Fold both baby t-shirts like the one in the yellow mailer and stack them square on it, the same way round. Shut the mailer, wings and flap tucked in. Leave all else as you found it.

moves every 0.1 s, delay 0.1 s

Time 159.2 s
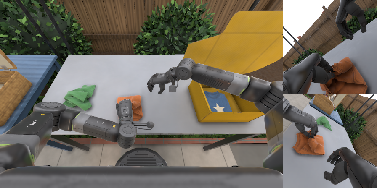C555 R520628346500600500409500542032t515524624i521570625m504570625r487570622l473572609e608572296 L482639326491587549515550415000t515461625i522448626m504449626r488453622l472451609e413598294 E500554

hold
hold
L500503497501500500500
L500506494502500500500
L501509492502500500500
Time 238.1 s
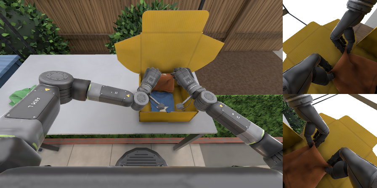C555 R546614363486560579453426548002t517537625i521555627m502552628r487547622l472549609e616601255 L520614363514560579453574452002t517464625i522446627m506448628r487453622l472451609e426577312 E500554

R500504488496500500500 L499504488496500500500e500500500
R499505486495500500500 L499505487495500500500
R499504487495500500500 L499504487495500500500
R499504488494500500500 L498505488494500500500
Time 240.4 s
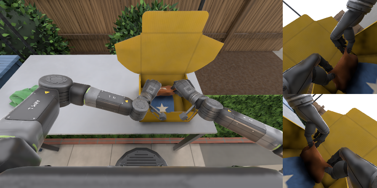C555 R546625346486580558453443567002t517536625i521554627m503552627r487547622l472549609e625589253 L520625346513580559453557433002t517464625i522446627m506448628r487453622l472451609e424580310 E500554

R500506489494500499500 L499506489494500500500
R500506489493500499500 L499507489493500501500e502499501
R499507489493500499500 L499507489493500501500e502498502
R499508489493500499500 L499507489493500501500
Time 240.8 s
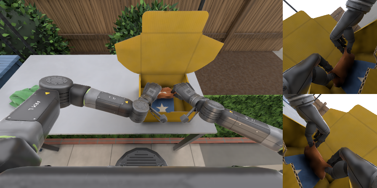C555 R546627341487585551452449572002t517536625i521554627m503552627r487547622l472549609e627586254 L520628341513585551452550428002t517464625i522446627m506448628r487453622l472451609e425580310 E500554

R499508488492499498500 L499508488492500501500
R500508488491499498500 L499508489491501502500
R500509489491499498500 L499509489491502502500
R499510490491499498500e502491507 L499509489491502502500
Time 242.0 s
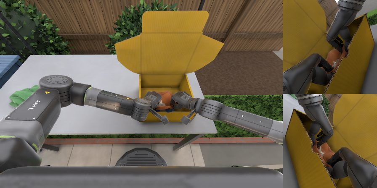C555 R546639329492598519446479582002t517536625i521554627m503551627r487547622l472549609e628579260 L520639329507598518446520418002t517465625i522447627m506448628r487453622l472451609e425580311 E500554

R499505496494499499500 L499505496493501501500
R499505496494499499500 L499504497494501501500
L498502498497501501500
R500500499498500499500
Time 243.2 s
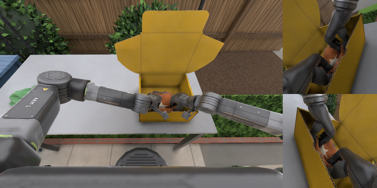C555 R546642326495600501442496582003t517537625i520556627m504553626r487552622l471554610e627578264 L520642325504600500443503418003t517464624i521444627m504447627r487448622l471446610e426576312 E500554

R501499497493498498500t498486500i500513498m500513499r500510499 L497499498494502502500t498513501i500487498m500486499l501493499
R500498497493498499500t499493501i500507499m500506500l501504500 L498498498493502502500t499506500i500493498m500494499r501495500l501494500
R500498498494498499500t500499500i500501500m500503500 L499498498493502501500t500501500i500499499m500498500
R500498498494498498500 L499498498494502501500
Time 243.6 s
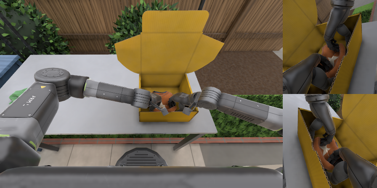C555 R547642324498599490440507579032t515523624i521571625m504569625r487568621l472570609e627576267 L519642324501599489440492420031t515476624i521429625m504430624r488432622l472431609e425574313 E500554

R499498497494498498500t500502500m500499500 L498497498494502501500i500502501e502491503
R499493498496499499500i500499500 L498492498t500499500
R500487499 L499487499
R501483499 L499483499
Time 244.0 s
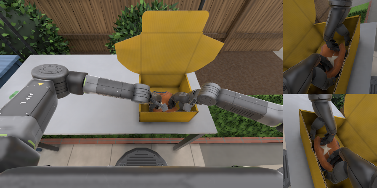C555 R547640323500599483438513577028t515525624i521569625m504568625r487569621l473571609e626576269 L518640323500599483439486422029t515475624i521431626m504431625r488431622l473429610e425571313 E500554

R500481499 L498482499
R500480499 L497480500
R501479500501499500500 L497480500501501500500
R502478501503499500500 L497478501502501500500e497483503
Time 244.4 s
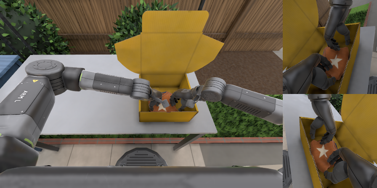C555 R548632324500599483438513578028t515525624i521569625m504568625r487569621l473571609e627573269 L518632324500599483439487422028t515475624i521431626m504431625r488431622l473429610e424567314 E500554

R503476501503499500500 L496476501503501500500e496483502
R503475501503499500500 L495475502504501500500e494484501
R504475503504498500500 L494475502504502500500
R505476503504498500500 L493475503503502500500
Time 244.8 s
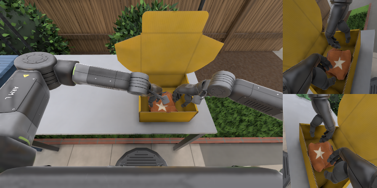C555 R549623325500599488437509577028t515525624i521569625m504568625r487569621l473571609e629569268 L516623325500599488437491423028t515475624i521431626m504431625r488431622l473429610e422561315 E500554

R506476503503499500500 L492476503503501500500
R508478503503499500500 L490479502503501500500
R510481502503499500500 L488481502504502500500
R511483502503499500500 L487482502504502500500
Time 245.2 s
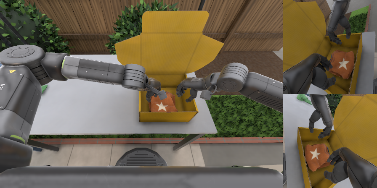C555 R553614326500600493435506576028t515525624i521569625m504568625r487569621l473571609e631564265 L513614326500600493436494424028t515475624i521431626m504431625r488431622l473429610e418555315 E500554

R512483502504498500500 L486484502503501500500
R513485502 L485486501503501500500
R513487501503499500500 L485488501
R513489501503499500500 L485488502502501500500e486490494
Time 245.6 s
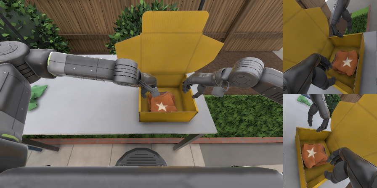C555 R558608328500600497434502575028t515525624i521569625m504568625r487569621l473571609e633560261 L507608327500600498434498425028t515475624i521431626m504431625r488431622l473429610e412551313 E500554

R512491501502499500500 L486490502502501500500e487491494
R508494501 L491494501e490496496
Le497498499
L499499499
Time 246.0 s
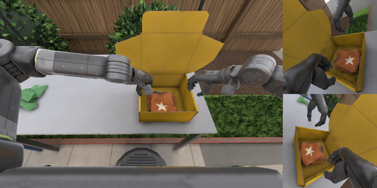C555 R563605329500600500433500574028t515525624i521569625m504568625r487569621l473571609e635557257 L503605328500600500433499425028t515475624i521431626m504431625r488431622l473429610e407548310 E500554

L499499500501500500500
hold
hold
hold
L499499499
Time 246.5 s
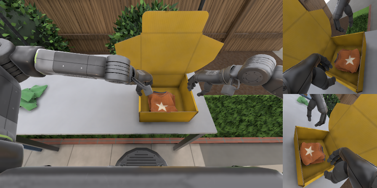C555 R563605329500600500433500574028t515525624i521569625m504568625r487569621l473571609e635557256 L503604328499600500433500425028t515475624i521431626m504431625r488431622l473429610e407548310 E500554

hold
R499499500
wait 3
B500502500
B500507500
B500515500
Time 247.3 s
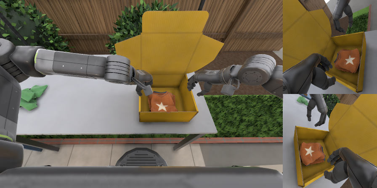C555 R563605329500600500433500574028t515525624i521569625m504568625r487569621l473571609e635558257 L503604328499600500433500425028t515475624i521431626m504431625r488431622l473429610e407548310 E500554

B500523500
B500531500
B500538500
B500545500
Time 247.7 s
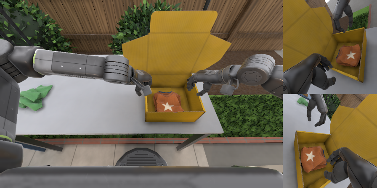C555 R562605329500600500433500574028t515525624i521569625m504568625r487569621l473571609e634558257 L502604328499600500434500425028t515475624i521431626m504431625r488431622l473429610e405548310 E500554

B500551500
B500556500
B500562500
B500564500
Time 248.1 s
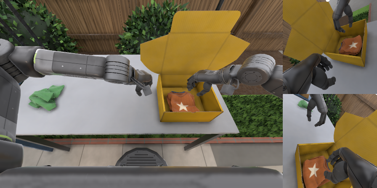C555 R562605329500600500433500574028t515525624i521569625m504568625r487569621l473571609e637558257 L502604328499600500433500425028t515475624i521431626m504431625r488431622l473429610e409548310 E500554

B500567500
B500569500
B500572500
B500571500
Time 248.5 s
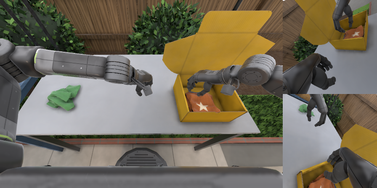C555 R563605329500600500433500574028t515525624i521569625m504568625r487569621l473571609e634558257 L503604328499600500433500425028t515475624i521431626m504431625r488431622l473429610e407548310 E500554

B500571500
B500569500
B500566500
B500563500
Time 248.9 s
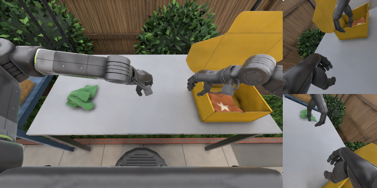C555 R563605329500600500433500574028t515525624i521569625m504568625r487569621l473571609e639558257 L503604328500600500433500425028t515475624i521431626m504431625r488431622l473429610e411548310 E500554

B500560500
B500554500
B500549500
B500543500
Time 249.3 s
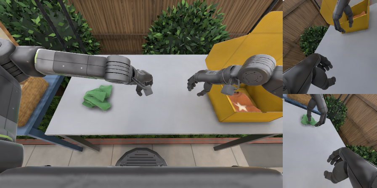C555 R563605329500600500433500574028t515525624i521569625m504568625r487569621l473571609e638558256 L503604328500600500433500425028t515475624i521431626m504431625r488431622l473429610e411548310 E500554

B500535500
B500528500
B500520500
B500512500
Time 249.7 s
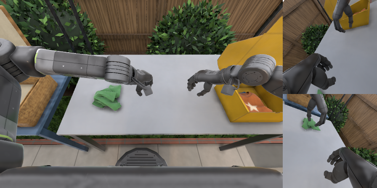C555 R563605329500600500433500574028t515525624i521569625m504568625r487569621l473571609e637558256 L503604328500600500433500425028t515475624i521431626m504431625r488431622l473429610e409548310 E500554

hold
hold
R500500500t500499500m500501500r500501500l500501500 L500499500t500501500i500499500 B500500500
R492501502t500494500i500506500m500507500r500507500l500507500 L491499503500499500500t500506500i500494500m500494500r500494500l500494500
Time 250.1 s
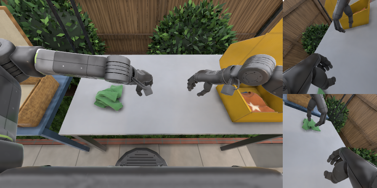C555 R563605329500600500433500574028t515525624i521569625m504568625r487569621l473571609e635558256 L503604328500600500433500425028t515475624i521431626m504431625r488431622l473429610e408548310 E500554

R482501505500501500500t500493500 L481500506t500507500
R476501506 L475500507500498500500i500495500
R477502507 L475501507500498500500
R478503507500501500500 L476501508500498500500
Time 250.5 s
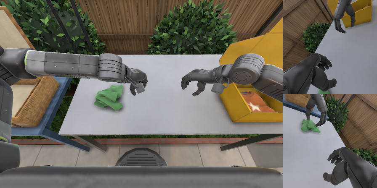C555 R556606331500600500434500575041t515519624i521574625m504575625r487575621l473577609e633561262 L496605331499600500435500424041t515481624i521425626m504425625r488425622l473423610e402548307 E500554

R477504507 L475501508500498500500
R475504507501502500500 L473501509500498500500
R474504508 L471502509500498500500e478496483
R472505509500501499500 L469502510500497500500e479498482
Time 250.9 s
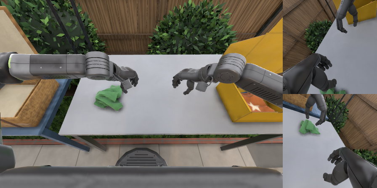C555 R546608334499600500435500576041t515519624i521575625m504575625r487575621l473578609e628566271 L485606335500600500437500422041t515482624i521425626m504425625r488425622l473423610e393549301 E500554

R471505509500501500500 L468502510500497500500e480501481
R469505509500501500500 L467503510500497500500e480501480
R469506509500502500500 L466503510500497500500e480500479
R469506510 L466503510500497500500e483500480
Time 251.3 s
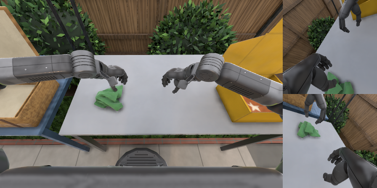C555 R534611338500600499436501577041t515519624i521575625m504575625r487575621l473578609e620571282 L472607339500600500441500419041t515482624i521425626m504425625r488425622l473423610e385548293 E500554

R468506510501502500500 L465503511500497500500
R468506510501502500500 L465504510500496500500
R468506510500502500500 L465505510500494500500
R469506510500503500500 L465505510500493500500
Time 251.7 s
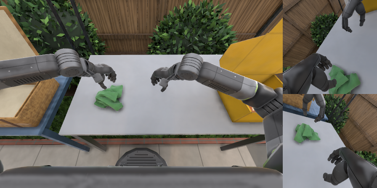C555 R521614343500600500439500579041t515519624i521575625m504575625r487575621l473578609e609577292 L457609344500600500445500416041t515482624i521425626m504425625r488425622l473423610e378549284 E500554

R470507510501504500500 L466505509500494500500
R471507509501504500500 L468505508500494500500
R472507509501503500500e474505515 L470505508500494500500
R474506508500503500500 L471506508500495501500
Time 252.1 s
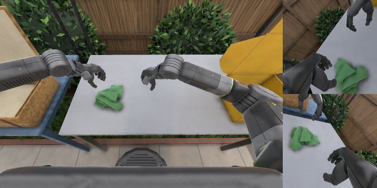C555 R508617348500600500443500582041t515519624i521575625m504575625r487575621l473578609e597581300 L443612348500600500453500412041t515482624i521425626m504425625r488425622l473423610e373550277 E500554

R475506508500503501500 L472506507500495501500e495500490
R477506507501503501500 L474505506501495500500e496498491
R478506507501502500500 L475505506501495500500
R480506506500502500500 L477506505500496500500
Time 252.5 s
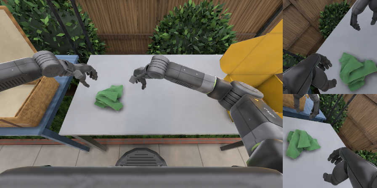C555 R497620351500600500446500584041t515519624i521575625m504575625r487575621l473578609e587582305 L431615352500600500460500408041t515482624i521425626m504425625r488425622l473423610e371550272 E500554

R481505507500502500500 L478506505500496500500
R481505506501502500500 L479505506500496500500
R483504505501502500500 L481504505500497501500
R490502503 L489502502500498501500
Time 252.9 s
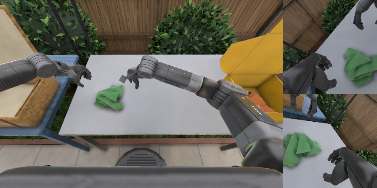C555 R489623355500600500449500586041t515519624i521575625m504575625r487575621l473578609e577584308 L422618354500600500465500406041t515482624i521425626m504425625r488425622l473423610e370551269 E500554

R497500501500501501500 L497500500
hold
hold
hold
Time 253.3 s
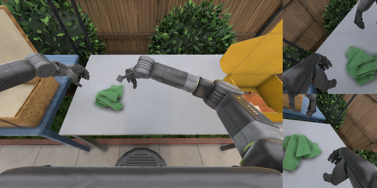C555 R487623355500600500450500586041t515519624i521575625m504575625r487575621l473578609e574584308 L420618355500600500466499406041t515482624i521425626m504425625r488425622l473423610e370551269 E500554

hold
R502499499
R503499498 L502499499
hold
hold
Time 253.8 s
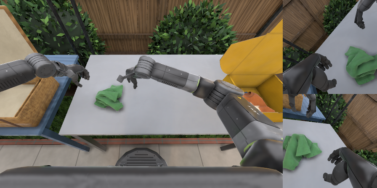C555 R488623355500600500450500586041t515519624i521575625m504575625r487575621l473578609e575584308 L420618355500600500466500406041t515482624i521425626m504425625r488425622l473423610e370551269 E500554

hold
R500500499502497501500t500503500i500497500m500498500r500497500l500499500
R499500498503494503500t500505500i500498500m500499500l500497500
R499500497503493504500t501512498i500495499m500498500
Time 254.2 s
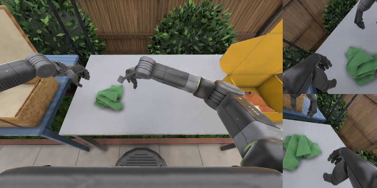C555 R487624355499600501447498585039t515520624i521573625m504574625r487574621l473577609e575585308 L420618355500600500466499406041t515482624i521425626m504425625r488425622l473423610e370551269 E500554

R498500498503492504500t500502500i500499500m500500501
R498501498503492504500t500498500m500498500
R497502498503492504500
R497503498504491504500
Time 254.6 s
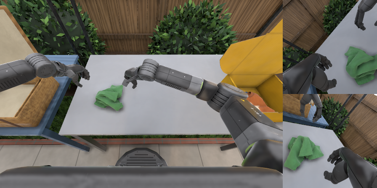C555 R486624355493600505438491578034t515524624i521572625m504573625r487573621l473575609e578586306 L420618355500600500466499406041t515482624i521425626m504425625r488425622l473423610e370551269 E500554

R497504498504490505500
R496504497504490505500
R496504498504490505500
R496504498504490505500
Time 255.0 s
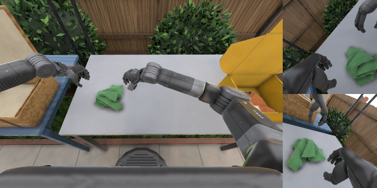C555 R483626354485598509428483568035t515522624i521572625m504572625r487573621l473575609e581588304 L420618355500600500466499406041t515482624i521425626m504425625r488425622l473423610e369551269 E500554

R495505498504489506500e506499498
R494506497505488506500
R494506498505488506500
R493507498505488506500
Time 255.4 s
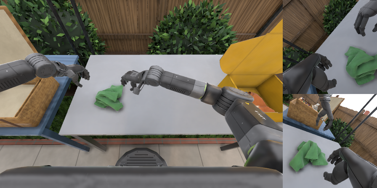C555 R480629354476596512420473553035t515522624i521572625m504572625r487573621l473575609e583588303 L420618355500600500466500406041t515482624i521425626m504425625r488425622l473423610e369551269 E500554

R493507498505488506500
R493508498505488506500
R493508498504488506500
R493507499503489506500
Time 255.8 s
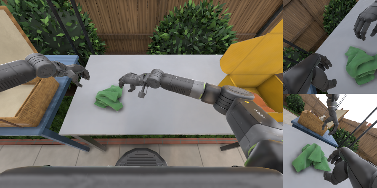C555 R477632353465593514415463537035t515522624i521572625m504572625r487573621l473575609e584587304 L420618355500600500466499406041t515482624i521425626m504425625r488425622l473423610e370551269 E500554

R494508500503489507500
R494509499502489507500
R494509498501489507500
R493509499502490506500
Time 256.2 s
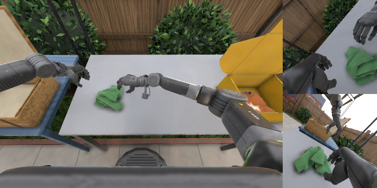C555 R473636353455589510414454522035t515522624i521572625m504572625r487573621l473575609e580590303 L420618355500600500466499406041t515482624i521425626m504425625r488425622l473423610e370551269 E500554

R492510499502490506500
R492510500501491506500
R492510500501492506500
R490509499501493505500
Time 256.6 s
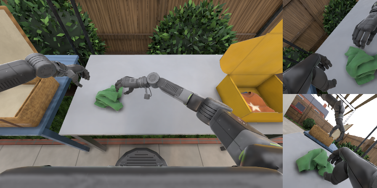C555 R469641353446584505416446509035t515522624i521572625m504572625r487573621l473575609e572600299 L420618355500600500466499406041t515482624i521425626m504425625r488425622l473423610e370551269 E500554

R489509498501494503500
R486510499
R484509500501499501500
R489506499
